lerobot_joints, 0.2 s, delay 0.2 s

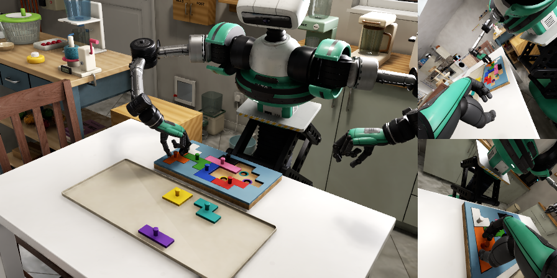R joints 96 59 -98 101 125 -81 -106, 408 -186 44, -1 9 -100, -76 65 7, 26, tips 15 26 125, 24 67 126, 7 68 125, -10 40 65, -21 39 59. L joints 107 114 -96 116 141 -80 -83, 322 363 161, 4 -28 -96, -18 94 -29, 26, tips 15 -26 124, 24 -67 125, 6 -67 126, -9 -40 66, -21 -39 59. Torso joints 173. Base. Camera 1394 571 737, -75 -47 -46, -55 84 3
{"right_j1.pos": 95.9, "right_j2.pos": 59.0, "right_j3.pos": -98.4, "right_j4.pos": 101.1, "right_j5.pos": 125.4, "right_j6.pos": -81.4, "right_j7.pos": -105.6, "right_grip.pos": 27, "right_thumb_x.pos": 15.2, "right_thumb_y.pos": 25.9, "right_thumb_z.pos": 124.5, "right_index_x.pos": 23.9, "right_index_y.pos": 66.8, "right_index_z.pos": 125.7, "right_middle_x.pos": 6.7, "right_middle_y.pos": 67.9, "right_middle_z.pos": 125.5, "right_ring_x.pos": -10.0, "right_ring_y.pos": 40.4, "right_ring_z.pos": 65.5, "right_little_x.pos": -21.1, "right_little_y.pos": 39.2, "right_little_z.pos": 59.1, "left_j1.pos": 107.5, "left_j2.pos": 113.9, "left_j3.pos": -96.2, "left_j4.pos": 115.6, "left_j5.pos": 140.6, "left_j6.pos": -80.0, "left_j7.pos": -82.5, "left_grip.pos": 27, "left_thumb_x.pos": 15.1, "left_thumb_y.pos": -26.4, "left_thumb_z.pos": 124.4, "left_index_x.pos": 23.5, "left_index_y.pos": -67.2, "left_index_z.pos": 125.2, "left_middle_x.pos": 6.4, "left_middle_y.pos": -67.2, "left_middle_z.pos": 125.6, "left_ring_x.pos": -9.5, "left_ring_y.pos": -40.4, "left_ring_z.pos": 65.6, "left_little_x.pos": -21.3, "left_little_y.pos": -38.7, "left_little_z.pos": 59.3, "t1.pos": 173.2, "forward.pos": 0.0, "left.pos": 0.0, "turn_left.pos": 0.0}

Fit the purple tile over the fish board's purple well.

{"right_j1.pos": 98.0, "right_j2.pos": 58.1, "right_j3.pos": -95.9, "right_j4.pos": 100.2, "right_j5.pos": 127.2, "right_j6.pos": -83.3, "right_j7.pos": -102.0, "right_grip.pos": 28, "right_thumb_x.pos": 15.3, "right_thumb_y.pos": 26.1, "right_thumb_z.pos": 124.6, "right_index_x.pos": 23.9, "right_index_y.pos": 67.0, "right_index_z.pos": 125.8, "right_middle_x.pos": 6.6, "right_middle_y.pos": 68.3, "right_middle_z.pos": 125.4, "right_ring_x.pos": -10.0, "right_ring_y.pos": 40.4, "right_ring_z.pos": 65.5, "right_little_x.pos": -21.4, "right_little_y.pos": 39.3, "right_little_z.pos": 58.7, "left_j1.pos": 107.5, "left_j2.pos": 113.8, "left_j3.pos": -96.2, "left_j4.pos": 115.5, "left_j5.pos": 140.6, "left_j6.pos": -80.0, "left_j7.pos": -82.6, "left_grip.pos": 27, "left_thumb_x.pos": 15.2, "left_thumb_y.pos": -27.0, "left_thumb_z.pos": 124.5, "left_index_x.pos": 23.5, "left_index_y.pos": -67.3, "left_index_z.pos": 125.2, "left_middle_x.pos": 6.4, "left_middle_y.pos": -67.3, "left_middle_z.pos": 125.6, "left_ring_x.pos": -9.5, "left_ring_y.pos": -40.5, "left_ring_z.pos": 65.8, "left_little_x.pos": -21.1, "left_little_y.pos": -38.6, "left_little_z.pos": 59.3, "t1.pos": 173.2, "forward.pos": 0.1, "left.pos": 0.1, "turn_left.pos": 0.0}
